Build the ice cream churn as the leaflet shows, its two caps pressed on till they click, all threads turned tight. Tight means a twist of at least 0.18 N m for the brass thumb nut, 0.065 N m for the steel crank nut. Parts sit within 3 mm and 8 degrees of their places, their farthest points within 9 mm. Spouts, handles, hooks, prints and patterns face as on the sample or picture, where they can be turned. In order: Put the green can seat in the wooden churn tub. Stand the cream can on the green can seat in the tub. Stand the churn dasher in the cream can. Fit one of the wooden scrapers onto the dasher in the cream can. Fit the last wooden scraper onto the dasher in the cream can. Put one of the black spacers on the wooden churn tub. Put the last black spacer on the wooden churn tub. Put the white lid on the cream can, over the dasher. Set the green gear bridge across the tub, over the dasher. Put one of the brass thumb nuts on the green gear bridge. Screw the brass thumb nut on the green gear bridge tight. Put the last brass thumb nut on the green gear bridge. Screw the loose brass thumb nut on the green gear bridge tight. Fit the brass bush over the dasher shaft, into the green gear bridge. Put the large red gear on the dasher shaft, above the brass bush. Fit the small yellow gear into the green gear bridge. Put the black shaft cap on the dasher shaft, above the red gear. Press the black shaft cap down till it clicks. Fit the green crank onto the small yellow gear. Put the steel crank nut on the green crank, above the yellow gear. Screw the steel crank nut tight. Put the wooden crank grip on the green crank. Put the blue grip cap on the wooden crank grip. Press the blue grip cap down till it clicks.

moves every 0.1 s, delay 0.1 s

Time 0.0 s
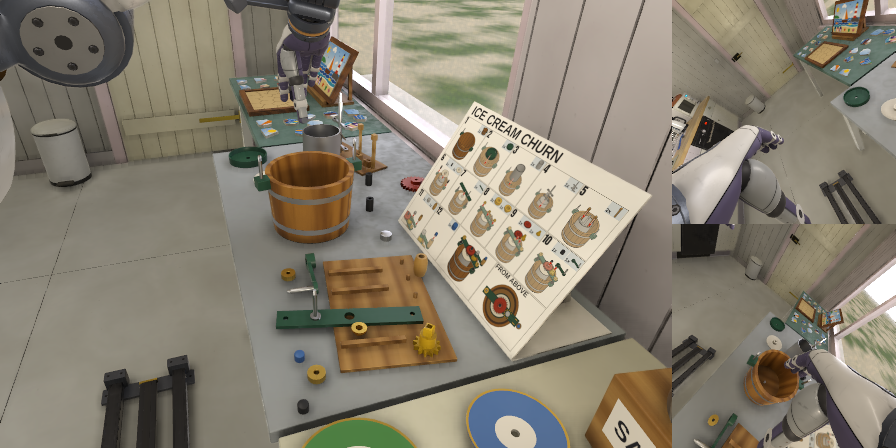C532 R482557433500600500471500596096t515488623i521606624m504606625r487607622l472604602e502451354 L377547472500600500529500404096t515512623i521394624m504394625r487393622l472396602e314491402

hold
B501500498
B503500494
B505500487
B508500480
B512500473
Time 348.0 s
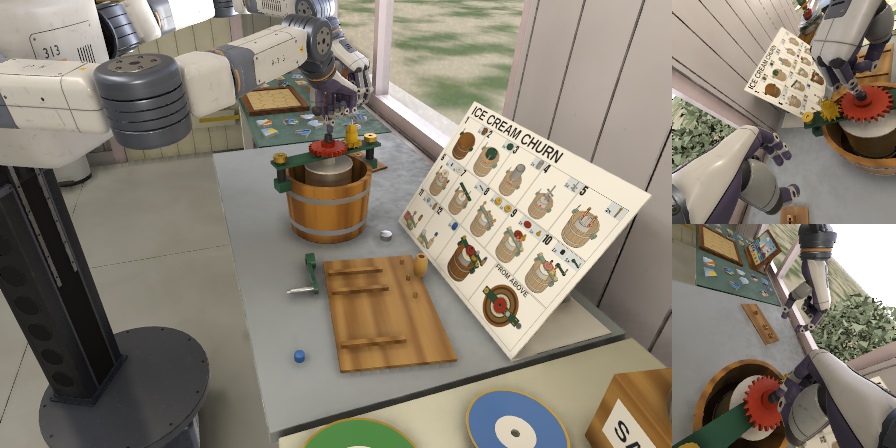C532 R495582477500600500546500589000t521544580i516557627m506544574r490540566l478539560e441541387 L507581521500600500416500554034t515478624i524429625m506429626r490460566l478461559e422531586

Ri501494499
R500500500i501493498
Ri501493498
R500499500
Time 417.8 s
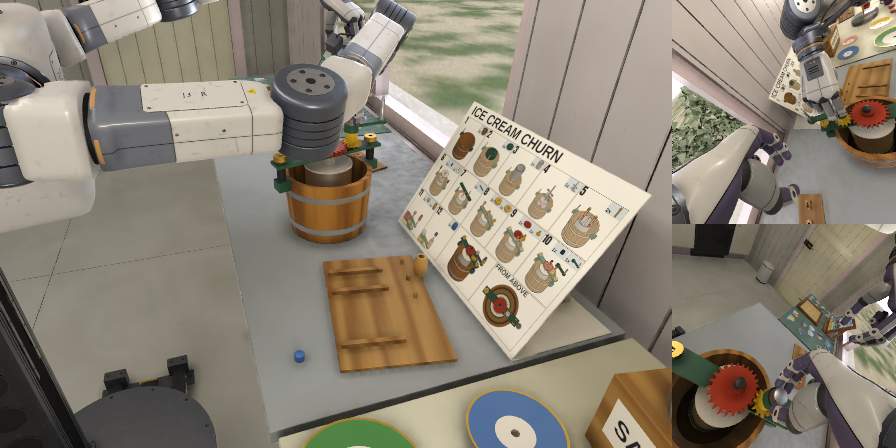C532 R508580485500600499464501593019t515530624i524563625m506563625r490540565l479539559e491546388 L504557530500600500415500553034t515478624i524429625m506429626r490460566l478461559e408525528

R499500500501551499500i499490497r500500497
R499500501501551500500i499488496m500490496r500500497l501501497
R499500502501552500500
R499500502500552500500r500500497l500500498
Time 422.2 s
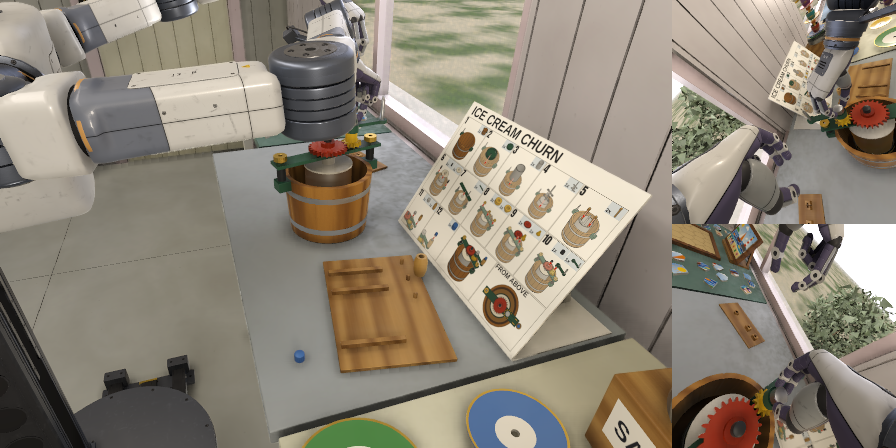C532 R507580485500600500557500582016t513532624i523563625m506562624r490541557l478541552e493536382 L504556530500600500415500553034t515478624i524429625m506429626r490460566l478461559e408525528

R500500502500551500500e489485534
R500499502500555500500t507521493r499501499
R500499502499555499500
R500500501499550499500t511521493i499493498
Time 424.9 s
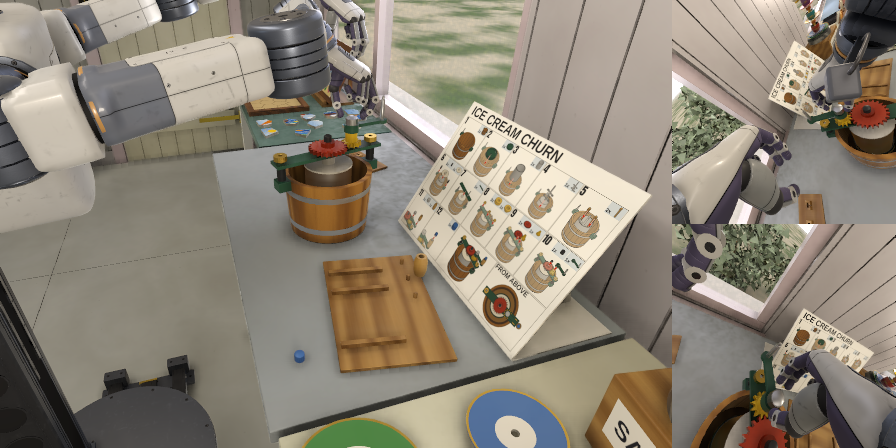C532 R508574485500600500600500496034t515522625i524571626m506571625r490540566l479539559e485528401 L504557530500600500415500553034t515478624i524429625m506429626r490460566l478461559e408525528

R526503455500498500500e519499454
R530520448e520509447
R532531445500498500500
R531534446500498500500
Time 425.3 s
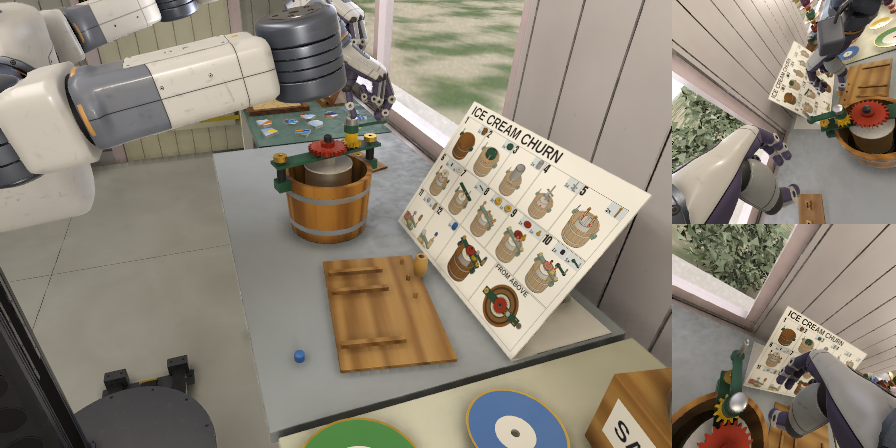C532 R517576468501600500600499498034t515522625i524571626m506572625r490540566l479539559e492530382 L504557530500600500415500553034t515478624i524429625m506429626r490460566l478461559e408525528

R529535446
R529535447500498500500e506516447
R529537448500498500500
R529540450500498501500
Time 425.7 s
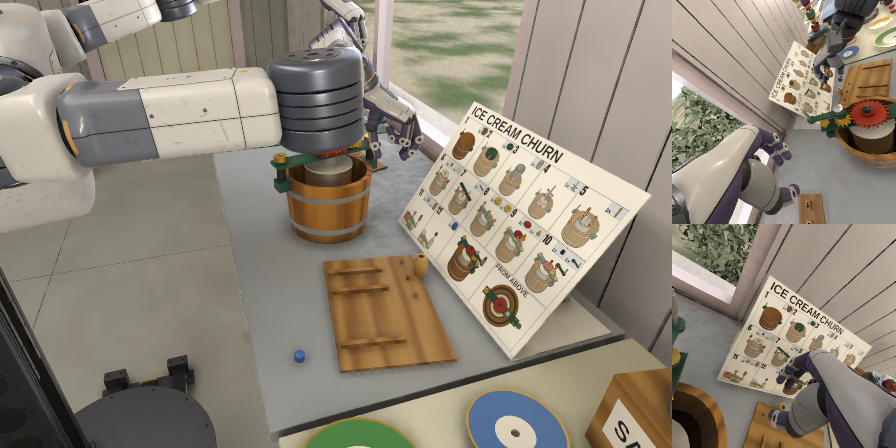C532 R528589447501600500600499501034t515522625i524571626m506572625r490540566l479539559e495537362 L504556530500600500415500553034t515478624i524429625m506429626r490460566l478461559e408525528

R526545454500498500500
R524548459500498500500e496519465
R517550469
R512547479500499500500
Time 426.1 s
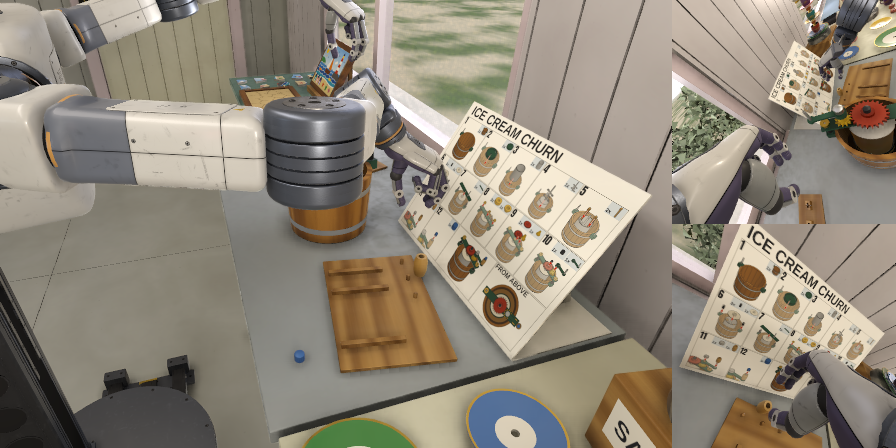C532 R537604432500600500600500503034t515522625i524571626m506572625r490540566l479539559e494543350 L504556530500600500415500553034t515478624i524429625m506429626r490460566l478461559e408525528

R506539490
R503530496
R500516500
R499507500
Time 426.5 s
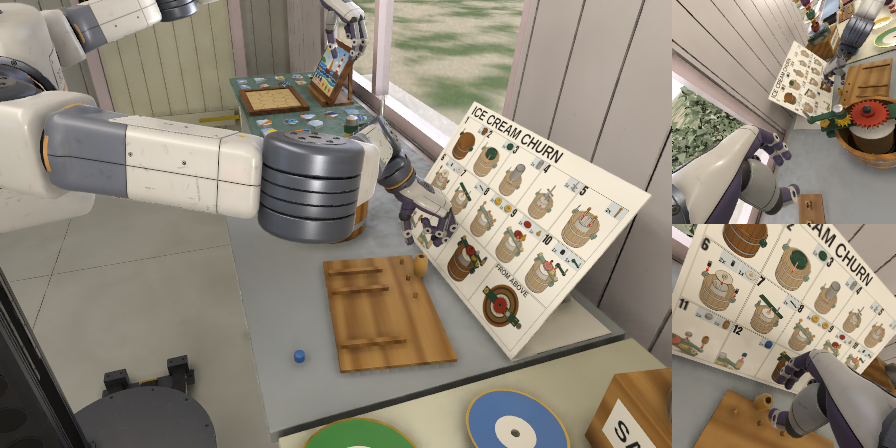C532 R540619426500600500600500504034t515522625i524571626m506572625r490540566l479539559e493550347 L504556530500600500415500553034t515478624i524429625m506429626r490460566l478461559e408525528

R500500500
hold
hold
R501503501500499500500
R501509501
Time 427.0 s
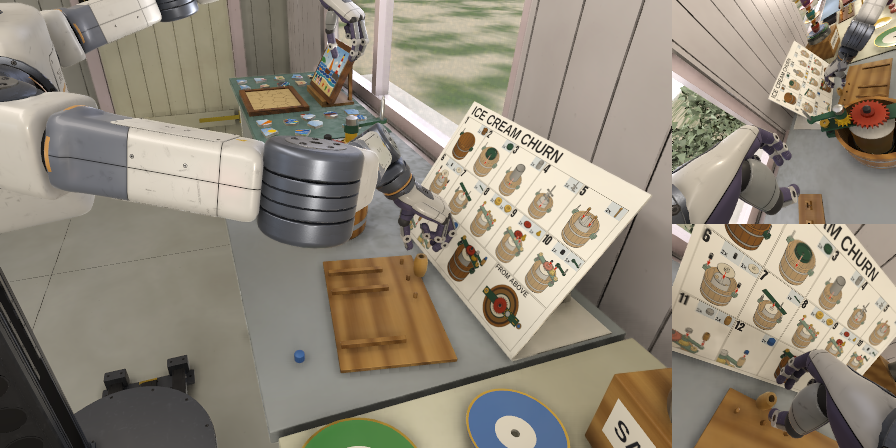C532 R540621426500600500600500504034t515522625i524571626m506572625r490540566l479539559e493551348 L504556530500600500415500553034t515478624i524429625m506429626r490460566l478461559e408525528

R501516501
R500521501t500503500i500498500m500499500e500507505
R500522500t500507500i500494500m500495500
R500522500
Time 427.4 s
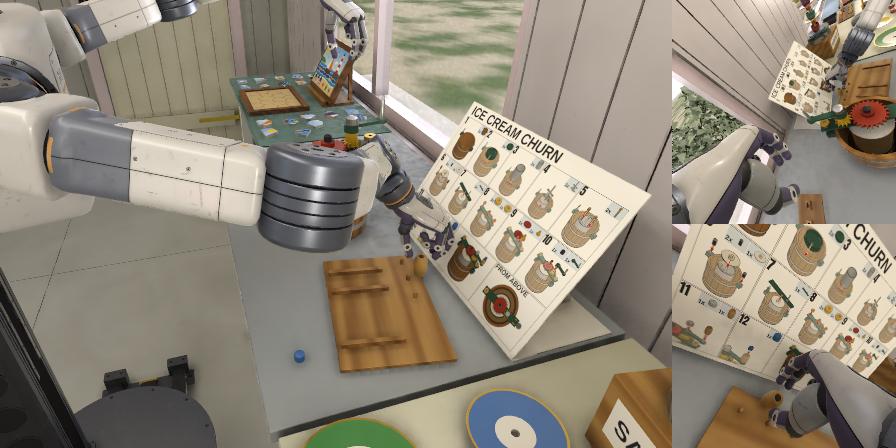C532 R540628427500600500600500505030t515525625i524569626m506570625r490540566l479539559e493554349 L504557530500600500415500553034t515478624i524429625m506429626r490460566l478461559e408525528

R500516500t500506500i500494500m500495500
R500508500t500505500i500494500m500495500
Rt500503500i500494500m500495500
Rt501503499i499498500m500499500
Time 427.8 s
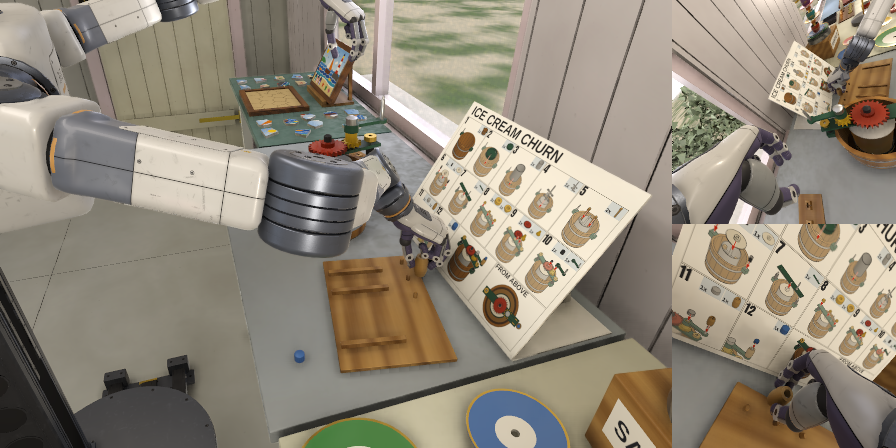C532 R540632427500600500600500505020t514529625i524562626m506565626r490540566l479539559e493556350 L504556530500600500415500553034t515478624i524429625m506429626r490460566l478461559e408525528

Rt501509498i499498499m500499499r500500499l500500499
R500499500t502513496i499496498m500497498r500500497l501500497
R500491500t501513496i499494498m500495498
R500480501t501513496i499493498m500493498r500500497l501501497
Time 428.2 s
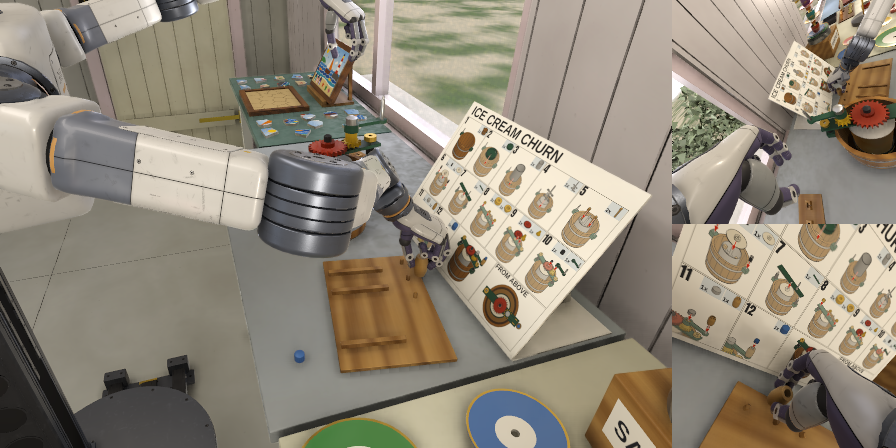C532 R540632427500600500600500505018t515531624i524563626m506566625r490540564l479539557e493555350 L504557530500600500415500553034t515478624i524429625m506429626r490460566l478461559e408525528

R500466503500498500500t501512497r500500497
R499456508500497501500l500500498e502479498
R496447517500496501500r500500497l500500498e503473504
R494442526500495501500e504471513
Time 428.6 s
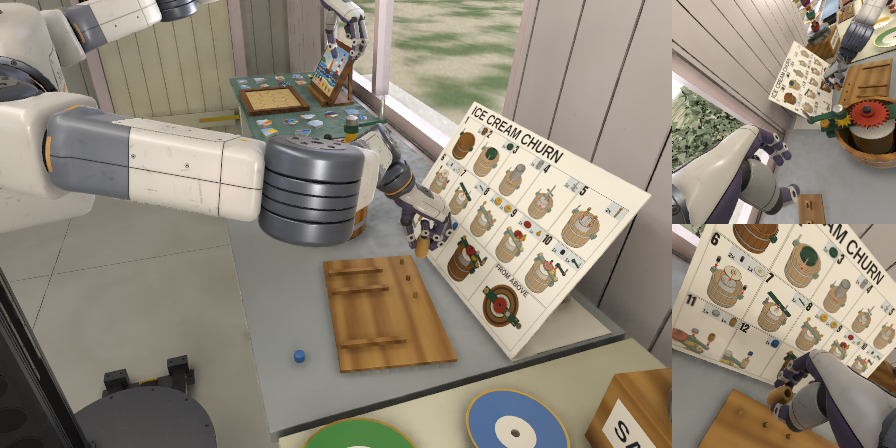C532 R540616429499600500600501508018t515531625i524563626m506565625r490540560l479540554e493548349 L504556530500600500415500553034t515478624i524429625m506429626r490460566l478461559e408525528

R492442536500495501500r500501497l500501498
R491445543500495501500
R489449549499495501500
R489453553499495501500r500501498l500501498
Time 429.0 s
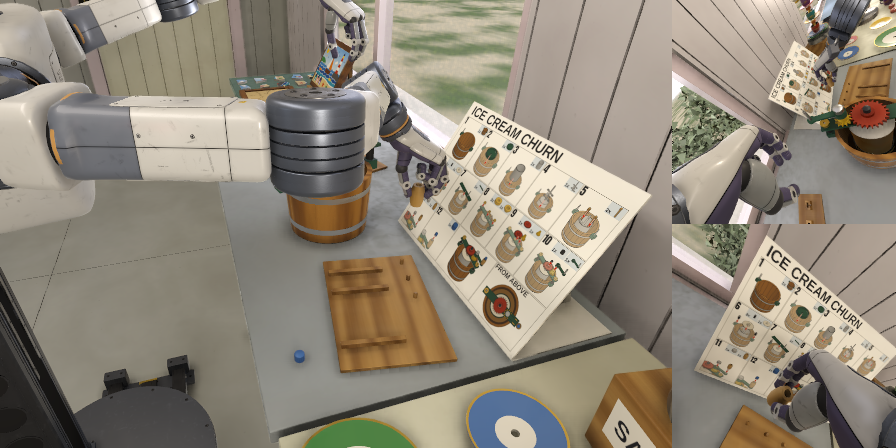C532 R536595445498600500599502514018t515531625i524563626m506565625r490541558l478541552e495539359 L504556530500600500415500553034t515478624i524429625m506429626r490460566l478461559e408525528

R488456555499495501500e497478549
R488458556500495501500e494479552
R487457557500494500500r499501499e490478552
R487459557500494500500e486481554
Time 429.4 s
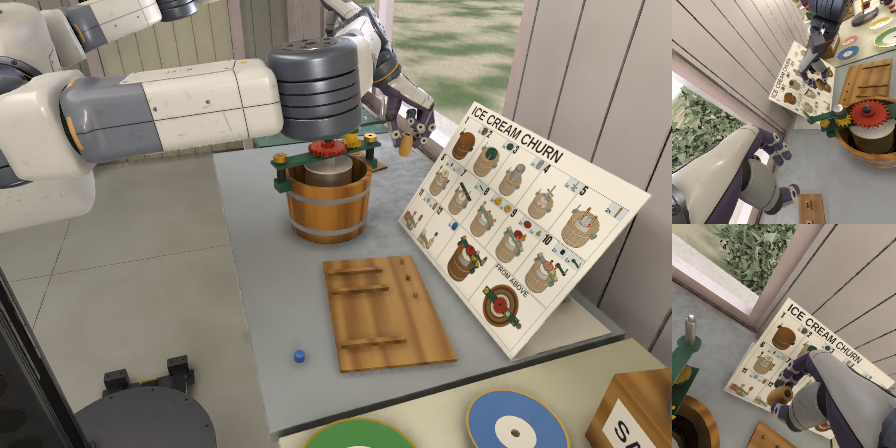C532 R532579466497600499598503521018t515531625i524563626m506565625r490542556l478542551e493532379 L504556530500600500415500553034t515478624i524429625m506429626r490460566l478461559e408525528

R487460557500495500500
R488461556500495501500
R488465551500496501500
R490472544500496500500
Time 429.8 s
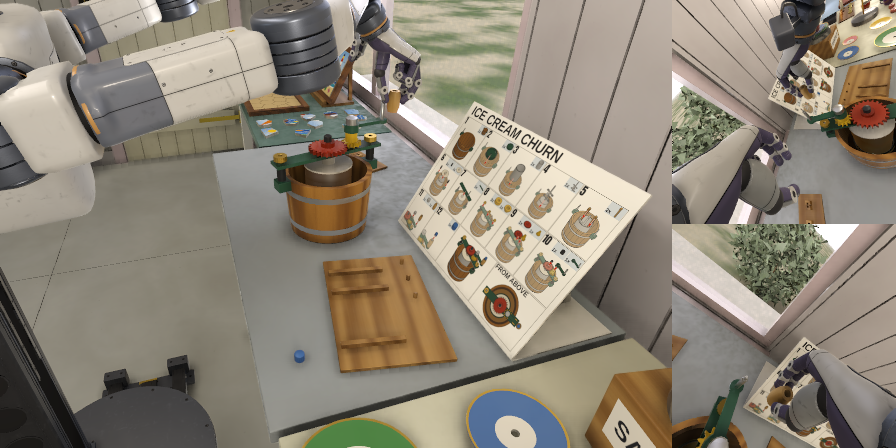C532 R527564487496600498596505528018t515531625i524563626m506565625r490542556l478542551e485525400 L504556530500600500415500553034t515478624i524429625m506429626r490460566l478461559e408525528

R493488532500497500500
R496500520
R499506509
hold
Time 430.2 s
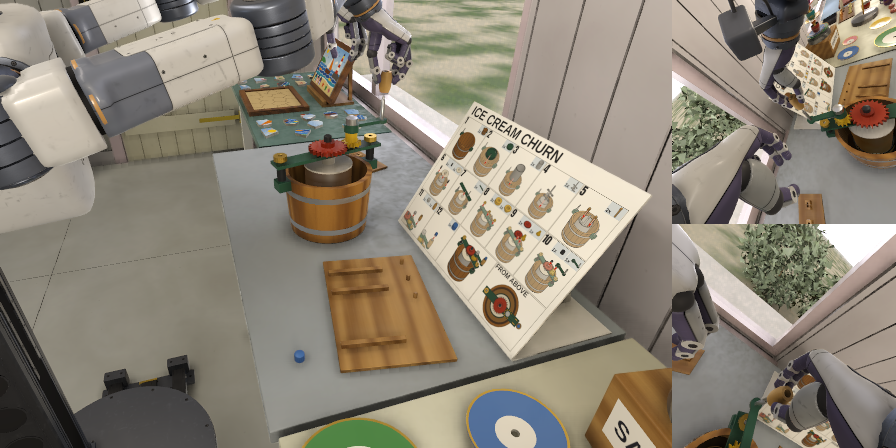C532 R525562496496600498595505531018t515531625i524563626m506565625r490542556l478542551e478525411 L504556530500600500415500553034t515478624i524429625m506429626r490460566l478461559e408525528

R501501500
hold
hold
R499501500500500499500
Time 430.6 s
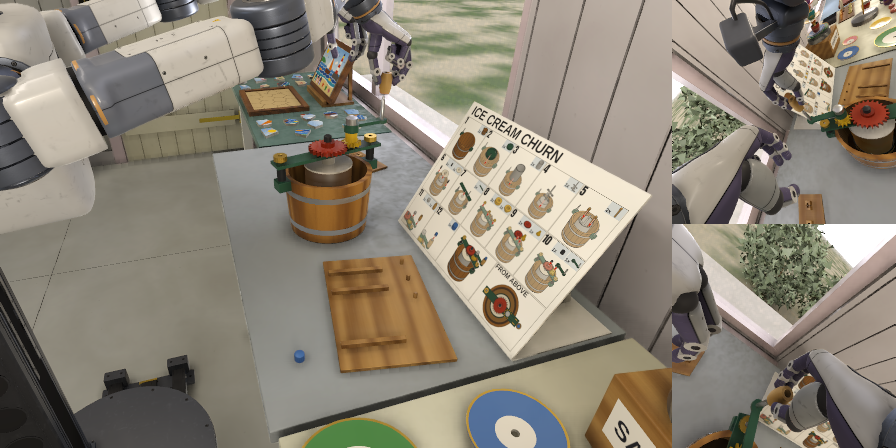C532 R525562496496600498595505530018t515531625i524563626m506565625r490542556l478542551e478525411 L504556530500600500415500553034t515478624i524429625m506429626r490460566l478461559e408525528

R498502500500500497500
R497503500
R498505500499500498500
R499507500
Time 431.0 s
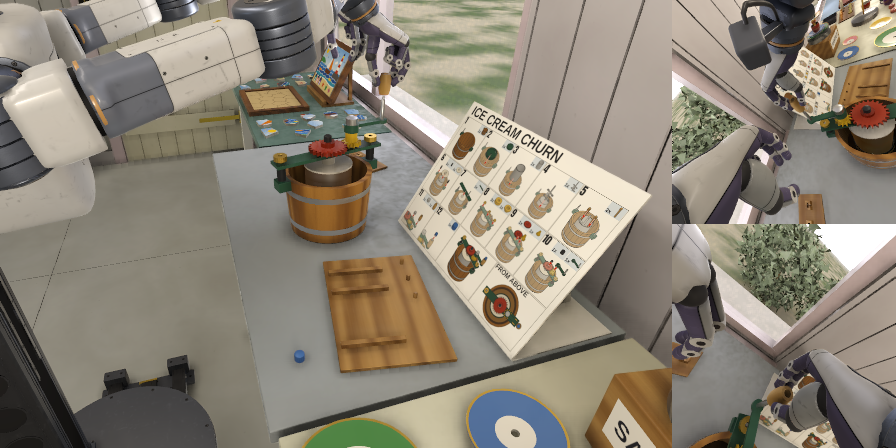C532 R525563496499600498595502530018t515531625i524563626m506565625r490542556l478542551e479526410 L504556530500600500415500553034t515478624i524429625m506429626r490460566l478461559e408525528

R500509500
R500509500
R500509500
R500506500e501501498
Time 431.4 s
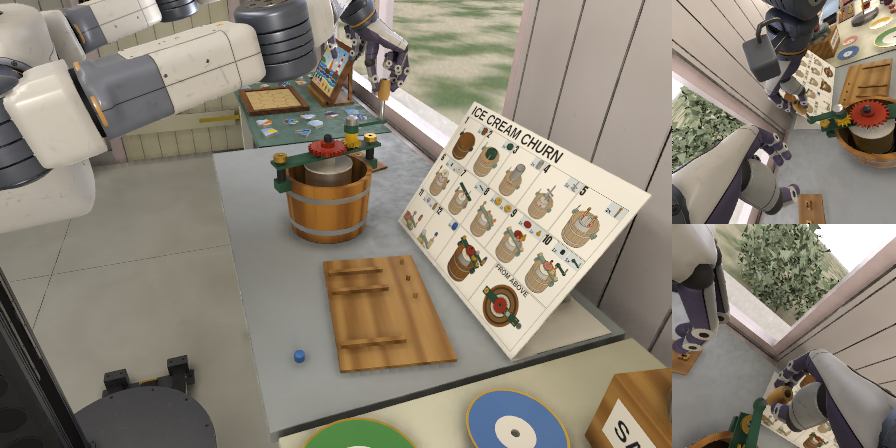C532 R525566496499600497595502530018t515531625i524563626m506565625r490542556l478542551e479527410 L504557530500600500415500553034t515478624i524429625m506429626r490460566l478461559e408525528

R500503500e500497498
Re500498498
hold
hold
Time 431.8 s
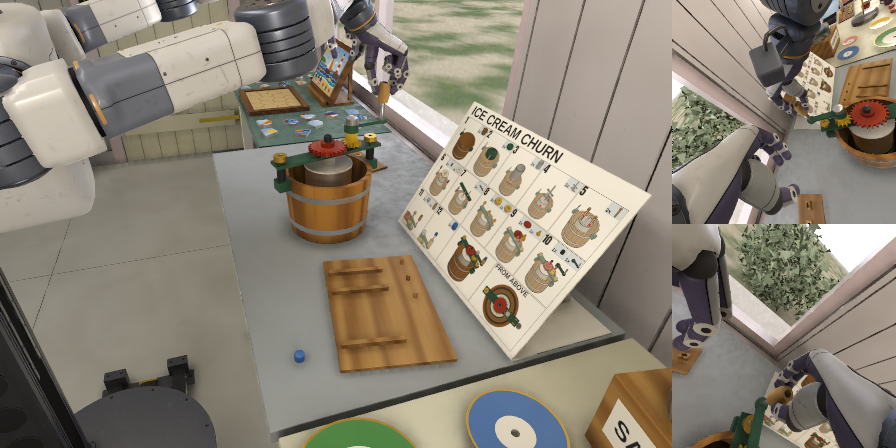C532 R524567496499600497595502530018t515531625i524563626m506565625r490542556l478542551e480527409 L504556530500600500415500553034t515478624i524429625m506429626r490460566l478461559e408525528

R500503499
R500507498501500500500
R500514498
R500520498
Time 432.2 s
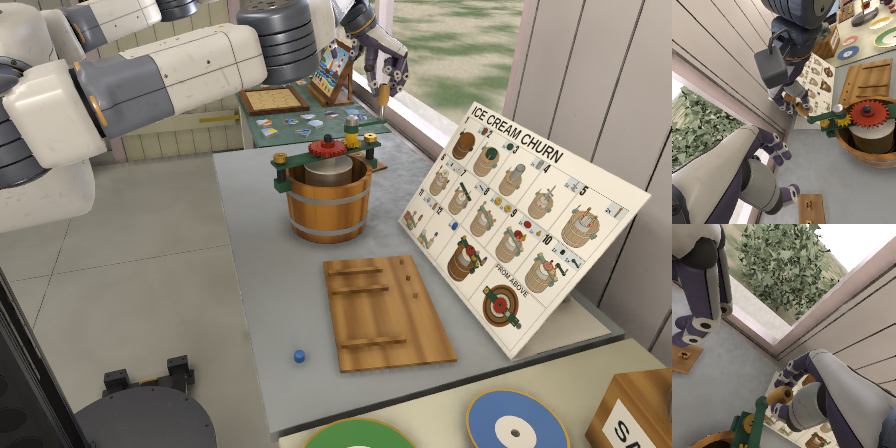C532 R525570496499600498595501530018t515531625i524563626m506565625r490542556l478542551e481528408 L504556530500600500415500553034t515478624i524429625m506429626r490460566l478461559e408525528

R500522499
R499519500
R499511500
hold
